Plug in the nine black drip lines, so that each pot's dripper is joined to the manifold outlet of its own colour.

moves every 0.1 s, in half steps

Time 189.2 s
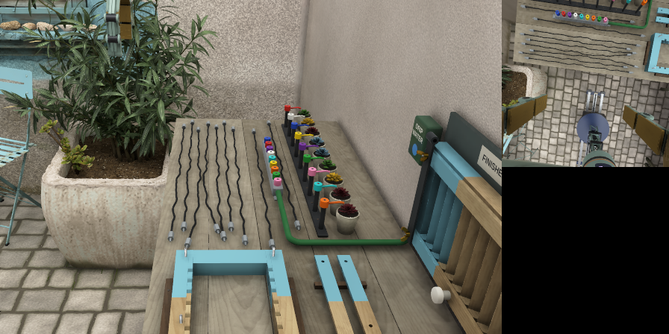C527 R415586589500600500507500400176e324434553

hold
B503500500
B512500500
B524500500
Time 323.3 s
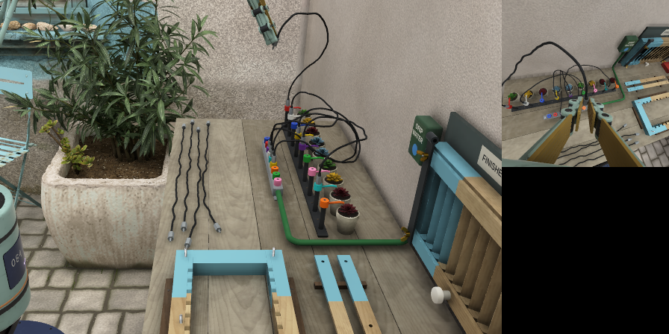C527 R516579615545587479470493405014e380489569

R483594549495506482500
R462618527493502483500
R446628514492498484500
R441632505490492486500
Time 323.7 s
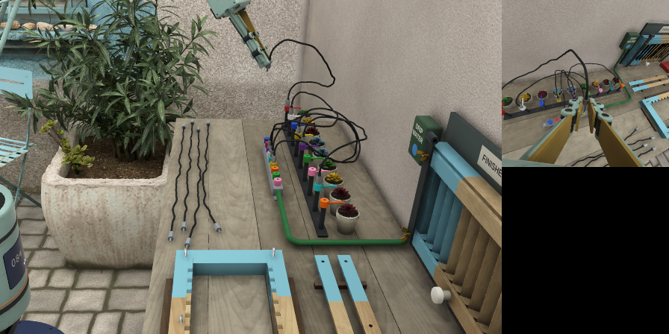C527 R510601622556578473466492406014e377490576

R442634506489486488500
R452634515491480491500
R464634526495476494500
R481628538501474496500
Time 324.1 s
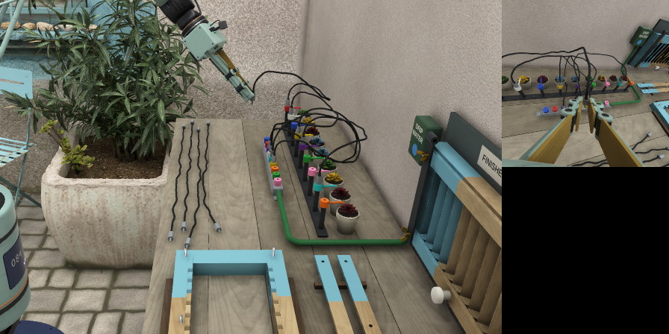C527 R500629625567570476478488403014e378493584

R493620549506470499500
R510608556509468501500
R526600557512470504500
R543588557514474505500
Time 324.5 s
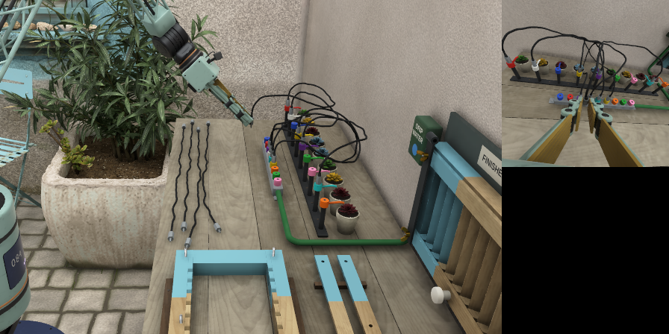C527 R501653636572569493498492400014e388501593

R561572553512480504500
R569552541512488501500
R563528525
R545506509505498496500
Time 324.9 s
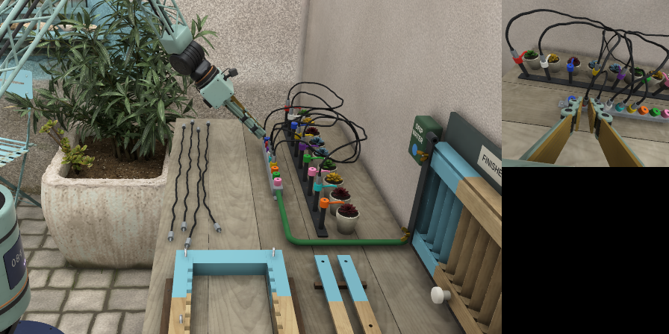C527 R513666645570571504507498400014e400510597

R525496503
hold
hold
hold
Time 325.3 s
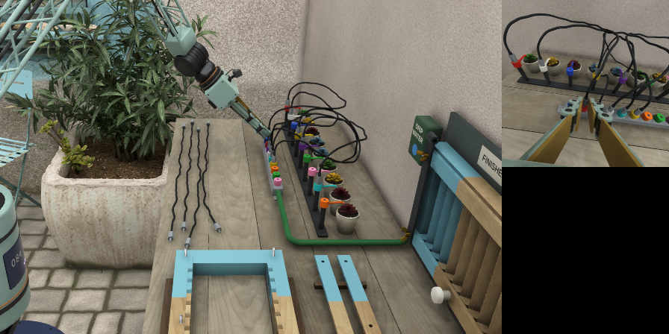C527 R516665645571570505507499400014e402511597

hold
R503502500
R504506501
R503508502
R502510501
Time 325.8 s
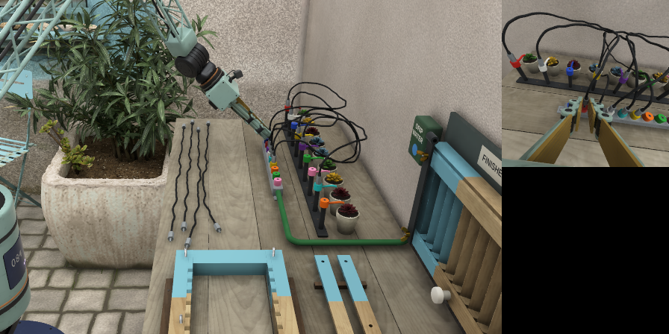C527 R517666646571570505507499400014e403512597

R500512500
R500516500
R500518500
R500520500
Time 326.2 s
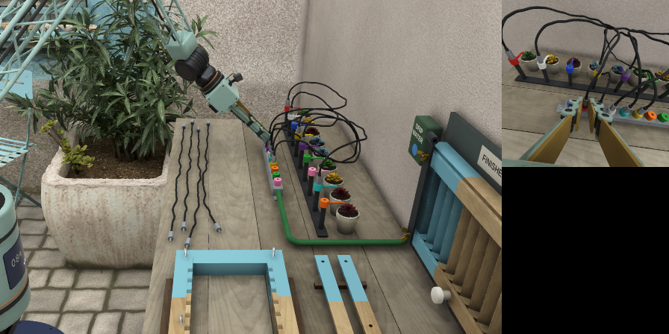C527 R517669646571570505507500400014e404514599

R500524500
R500526500
R500526500
hold
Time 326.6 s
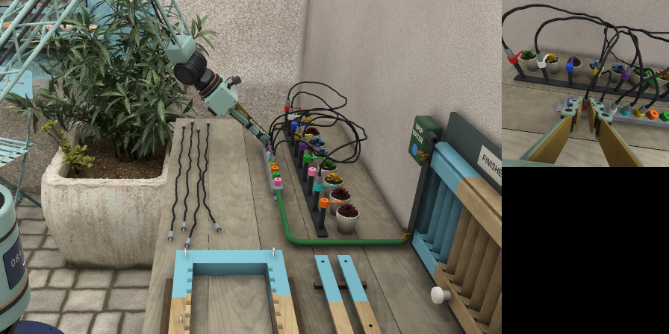C527 R517671646573569505507499400014e405515600

hold
hold
R502506501
R502498501
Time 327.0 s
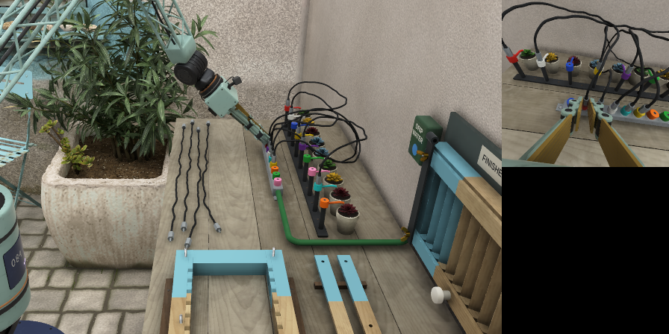C527 R517671646572570504507499400014e405515600

R502496501
hold
hold
R502498501500500500510
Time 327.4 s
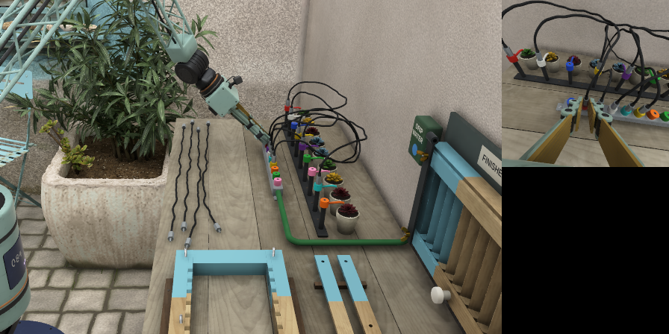C527 R517671646571570504507499400014e405515599

R502498501500500500509
hold
hold
hold
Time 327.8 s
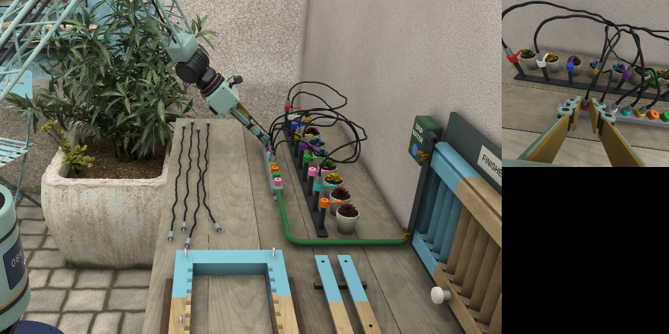C527 R517671646571570505507499400023e405515599

hold
hold
hold
R484490498
R468478497500498500500
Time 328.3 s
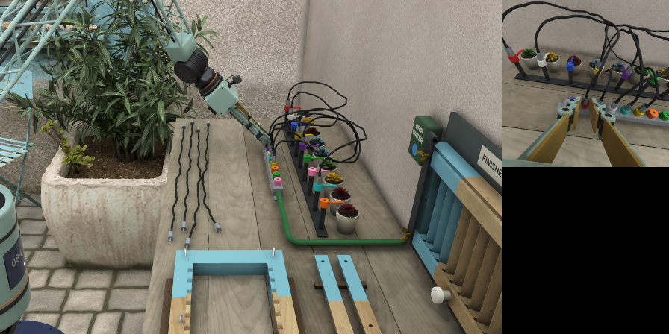C527 R515670646571570505507500400023e404514599

R443456497500496500500
R426442494500496500500
R407424493503502502500
R403422495507512507500
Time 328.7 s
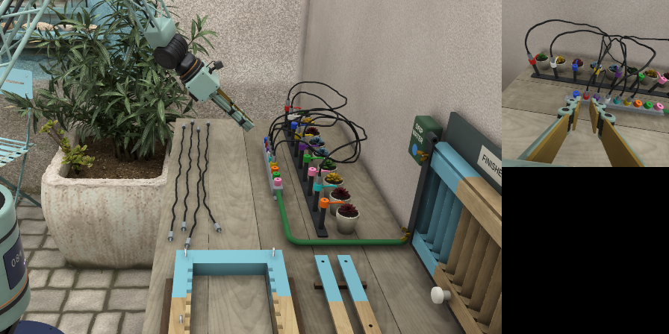C527 R499656645571570507508502400023e391503593

R415440506511522512500
R431464518510526517500
R446484528511528520500
R455496539514528522500
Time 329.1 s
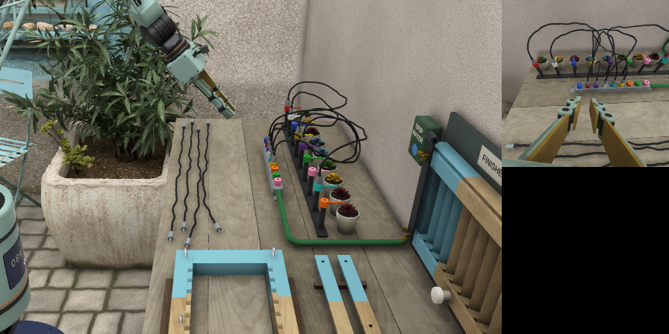C527 R484649649564577501489511401023e378495590

R467508547517528524500
R473514552517528524500
R476514552519526525500
R479516551522526528500
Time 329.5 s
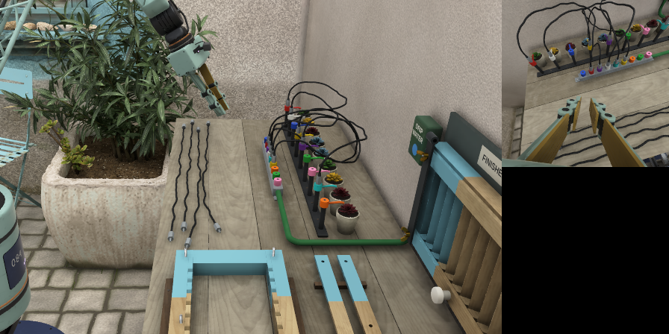C527 R479651659551586500467519408023e378497595

R483514549525526527500
R484510550526526528500
R485508548528524530500
R488508548530524531500
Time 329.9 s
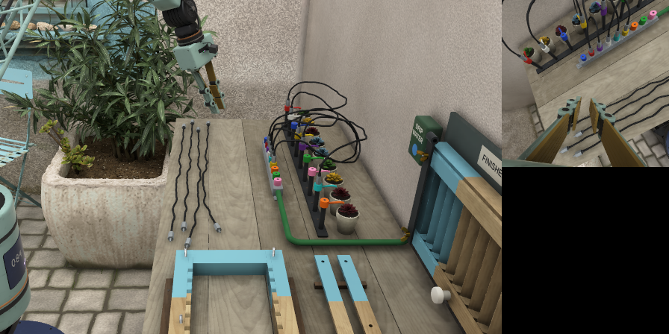C527 R475653669534594508445526420023e382500596

R487506550531524532500
R488502552534524531500
R488498552537524531500
R486496554537524531500
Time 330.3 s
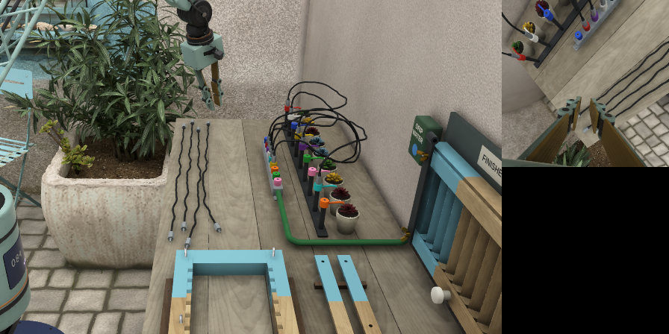C527 R472654680516596525426528439023e388502595

R486492554537524531500
R486490554540522530500
R488494555538522529500
R487500557538524529500
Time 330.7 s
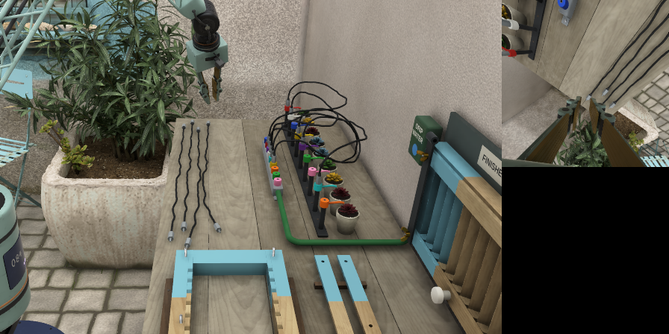C527 R469652692503589546412524460023e394504593

R486504558536524528533
R490522549535526527500
R492544543532528527500
R495562535528528527500
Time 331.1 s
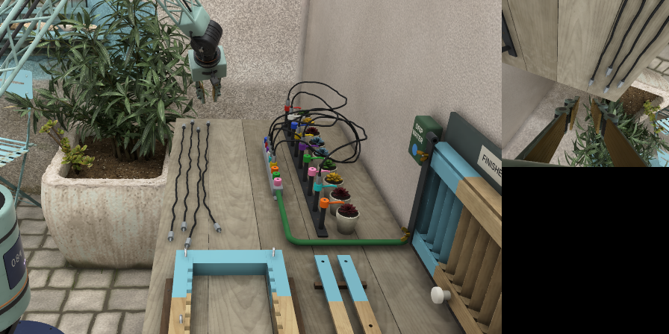C527 R466658702498577564402512482039e401510595

R497574522522528525500
R498578513517524522500
R499566504510514514500
R500546500503506507500
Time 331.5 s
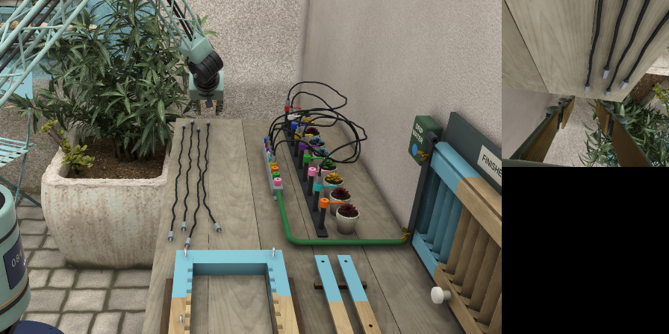C527 R466672705498570571400500497056e410519600

R500522497
R500508500
hold
hold
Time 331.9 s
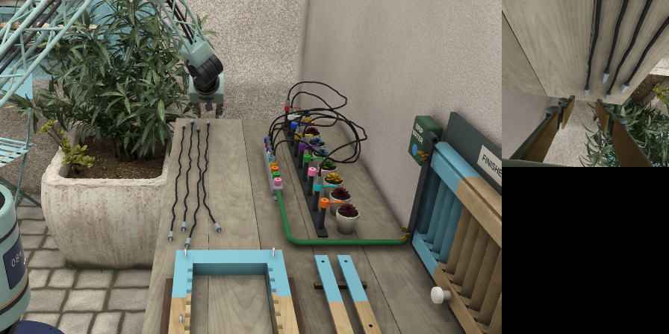C527 R466674705498571571400500497056e411521601

hold
R501500498500498500466
R500504500500496500500
R502508501
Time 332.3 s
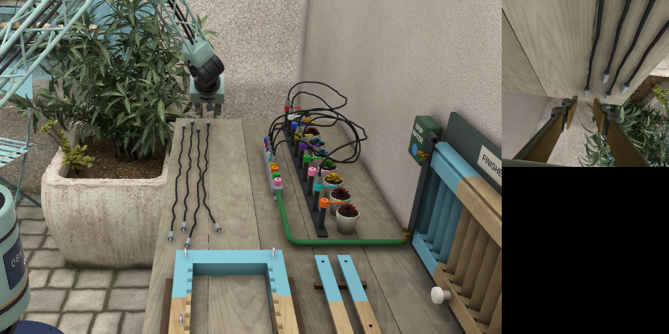C527 R466675705497571571400500495035e412521601

R502514501
R500518500
R500520500
R500520500
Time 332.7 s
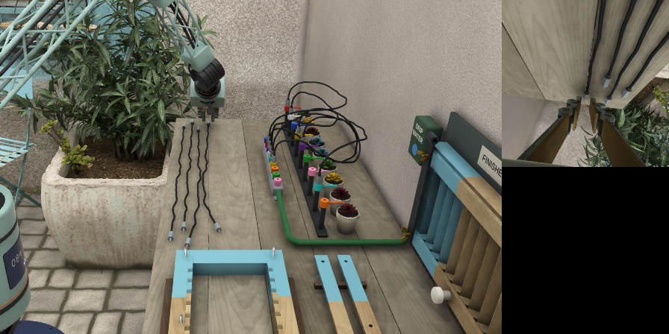C527 R466678705497571571400500495022e413523602

R500516500
R500514500
R500512500
R500510500
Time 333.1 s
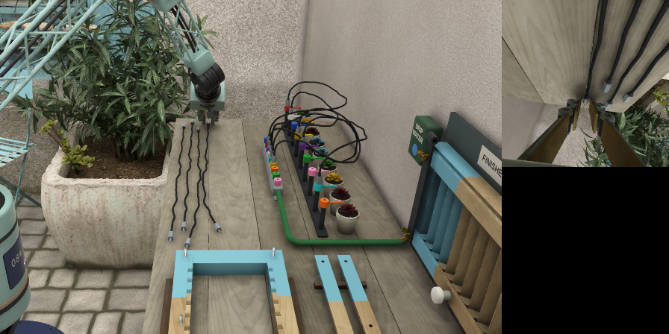C527 R466681705497571571400500495022e415525603

R500508500
hold
hold
R500502500500500500490
R500502500500500500490
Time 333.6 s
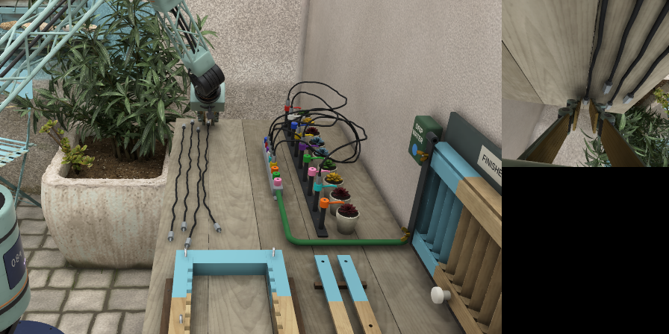C527 R466682705497570571400500495022e415526604

R500502500500500500490
R500502500500500500484
hold
hold
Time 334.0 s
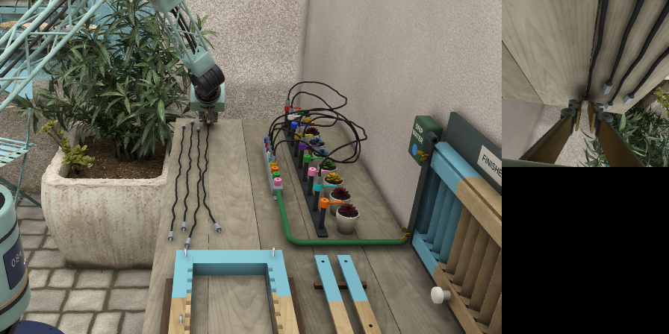C527 R466682705497570571400500495014e415526604

hold
hold
R498484499501498498500
R500464497501496496500
R504438491502486490500
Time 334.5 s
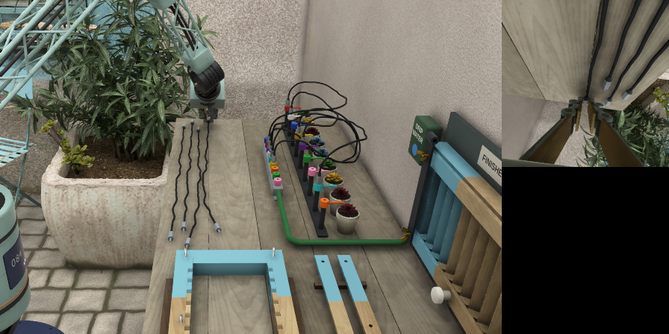C527 R466677705497570571400503493014e414524602

R509422484500472483500
R517406468498456474500
R526400452494446467500
R535406437488442462500
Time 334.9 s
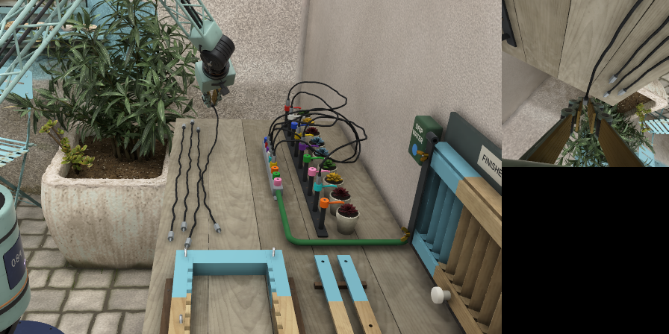C527 R470658697490573567410523462014e409515593

R540418430482444460500
R547428423474448457500
R552436419468450455500
R556444420465450453500
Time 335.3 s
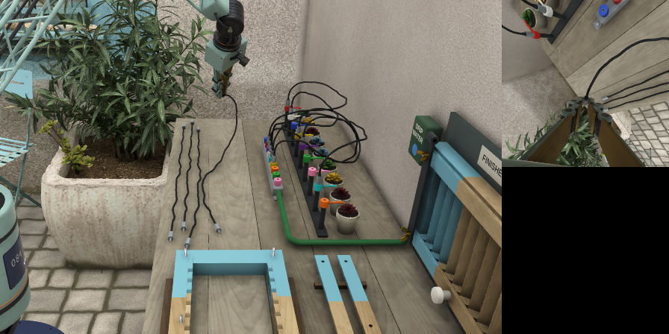C527 R479643681492587549441536427014e404507585

R562448422460452452500
R565450428457456453500
R571450440456458452500
R578448462457458450500
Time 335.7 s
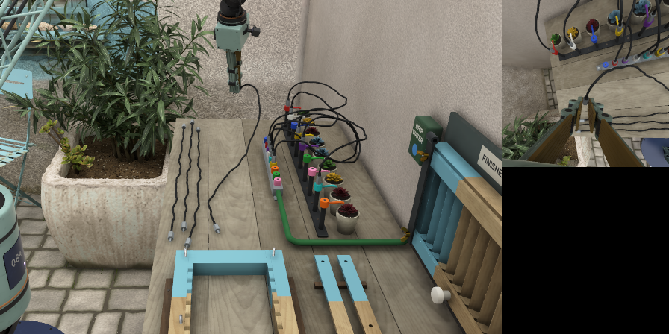C527 R493632667509597524481526405014e398503584

R585450484455458449500
R588462511455458449500
R588480528454458451500
R584512530452458454500
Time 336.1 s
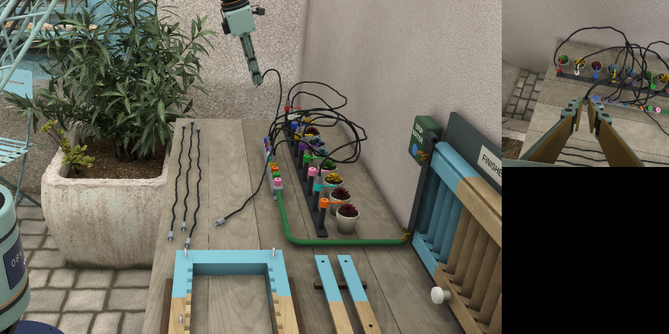C527 R511626669535594502516496401014e396506593

R579542519449462457500
R570562505466484459500
R557564491487506459500
R544558487507520463500
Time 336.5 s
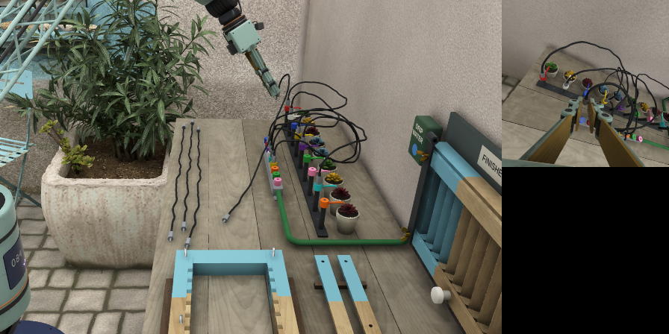C527 R525638668558580487517472406014e400515606

R532550489521526471500
R528542488530528475500
R533540484534528480500
R544548482533526484500
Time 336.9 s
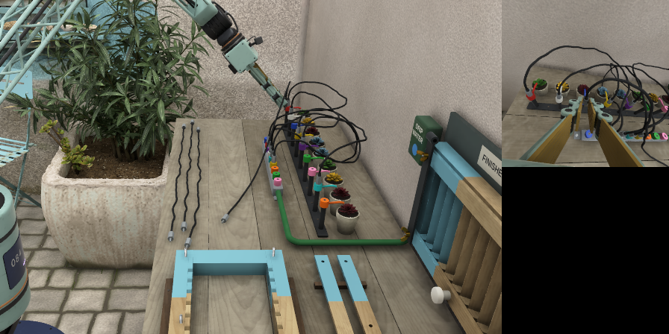C527 R531646666569572489494491401014e402518608

R549548483524520490500
R544536489512512494500
R529518494
R514510498
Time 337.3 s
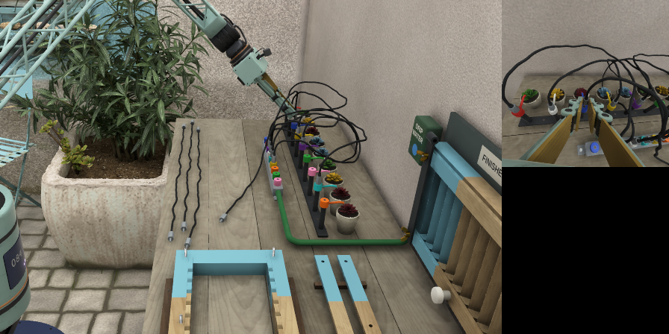C527 R540653663570571489486499401014e409524609

hold
hold
R500500500
hold
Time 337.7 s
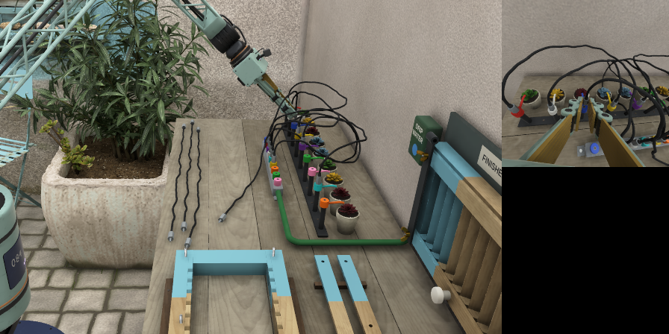C527 R539653664571570490486499401014e409524609

hold
hold
R500504500
R499508502
R499512502
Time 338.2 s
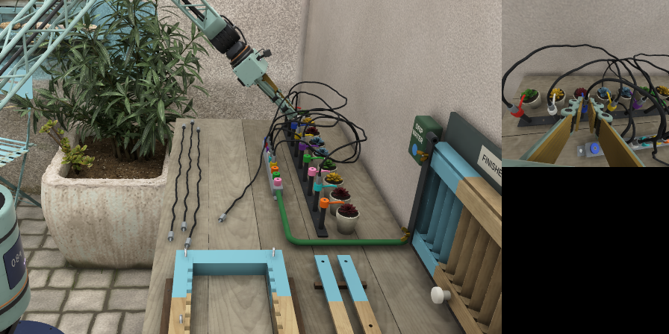C527 R539654664570570490486499401014e409524609

R497512500
R500512500
R500514500
R500518500
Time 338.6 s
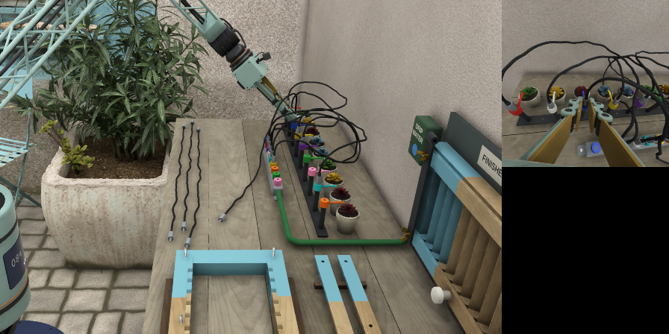C527 R539657664571570490486499401014e410526610

R500522500
R500528500502500501500
R500528500
R500528500
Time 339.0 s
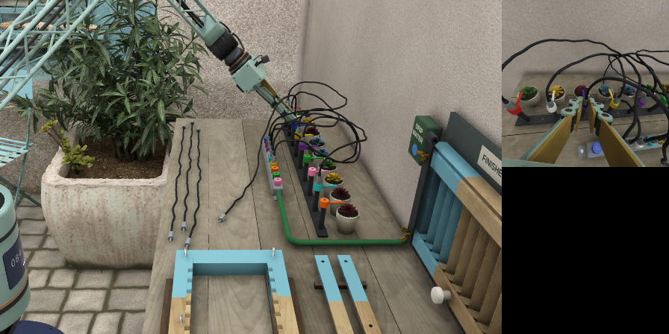C527 R539659664572569490486500401014e410527611

hold
hold
hold
R500508500
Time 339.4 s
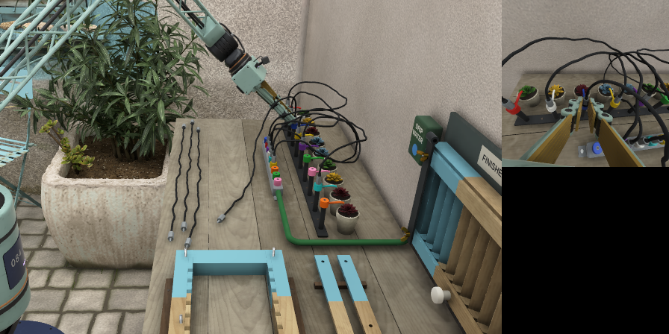C527 R539659664572569490486500401014e411527611

R500500500
R500498500
hold
hold
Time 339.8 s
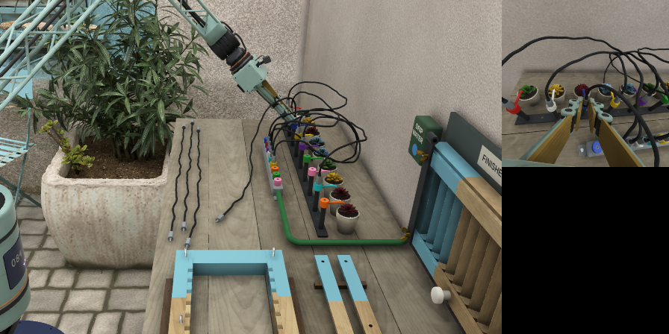C527 R539659664571570490486500401014e411527611

hold
R500498500500500500510
R500498500501500498509
hold
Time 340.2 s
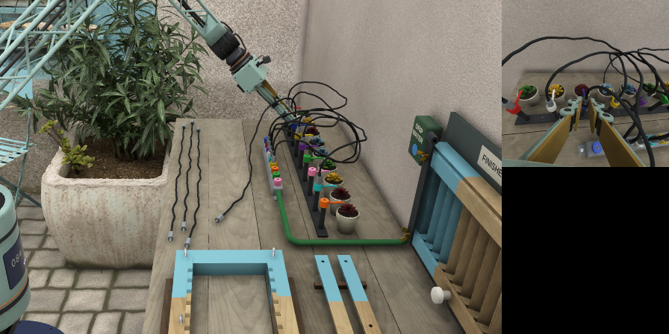C527 R539659664571570490486500401023e411527611

R500500500
hold
hold
R486490502500498500500
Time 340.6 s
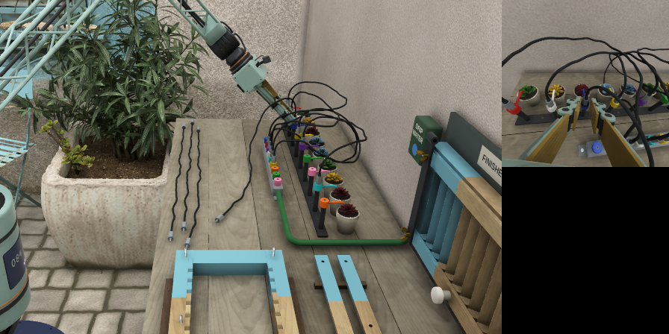C527 R539659664571570490486500401023e411527611

R468478504
R441456507499496502500
R424442510497492500500
R408424513494488501500
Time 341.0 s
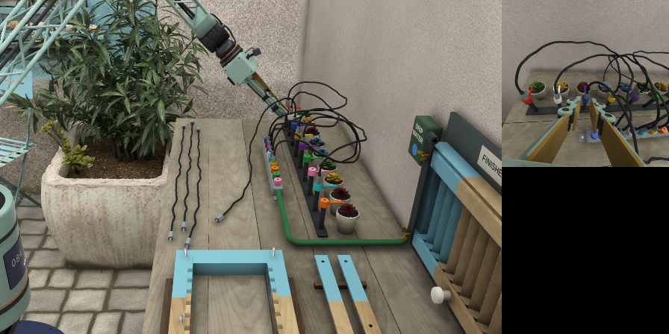C527 R529651665571570493490500401023e402518608

R399416515492486501500
R395414514486484502500
R394414511479480502500
R394418504472478505500
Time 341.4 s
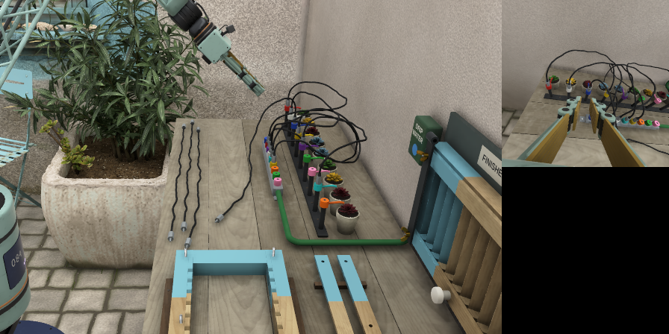C527 R507633669573569496503491400023e383503602

R398424492471478506500
R412440462470480508500
R433456428467484509500
R459472395462488512500
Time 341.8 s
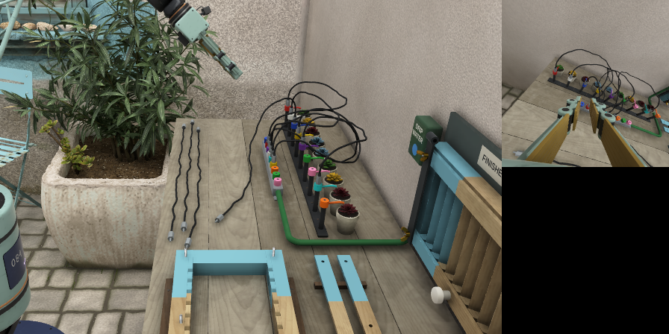C527 R488620661572569493519470406023e369493592

R474486374458492517500
R487498362456494521500
R494504359454494524500
R499510360453494528500
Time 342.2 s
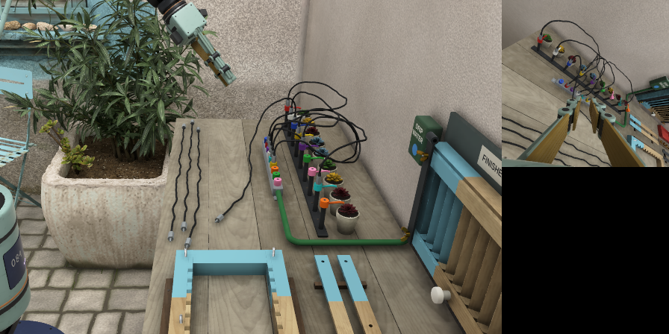C527 R484618634564573477532448421023e366488581

R501514359454494531500
R503520360457494533500
R505526361459496537500
R505530361461496541500
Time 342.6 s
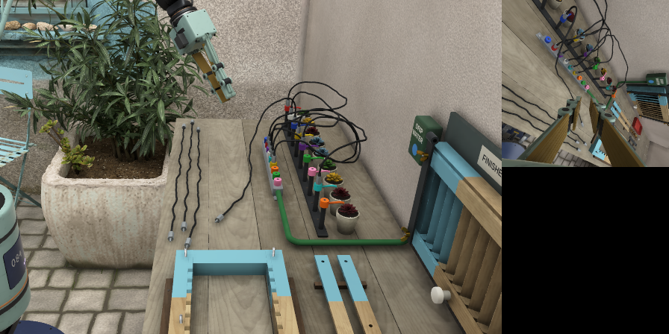C527 R484622605549577460550437440023e372488576

R505534361464496543500
R504540363469498544500
R504546369472498546500
R505556371477500550500
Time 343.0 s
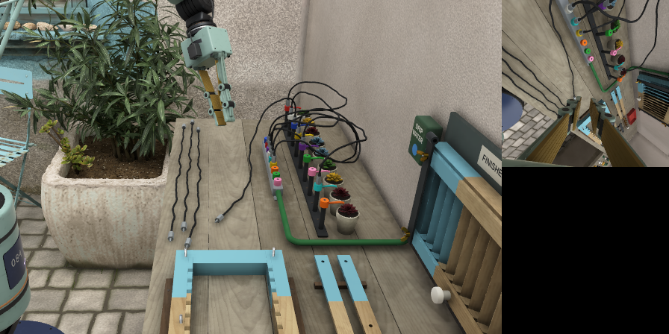C527 R485630577526579445571446456023e385492572

R503564375480500549500
R504578383485500548500
R503590395487500550533
R504604407490500549500
